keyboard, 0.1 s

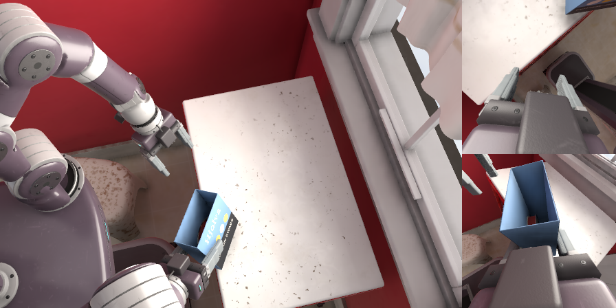R -61 904 162, 42 50 76, 90 -32 -28, 58. L -137 927 375, 34 91 -25, -61 1 -79, 79. Camera 1784, 0 92 38, 100 0 0

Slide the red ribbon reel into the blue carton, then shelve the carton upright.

R> a18 f6 w4 i1 q2 j3 x5 L> a13 f9 w12 k1 l1
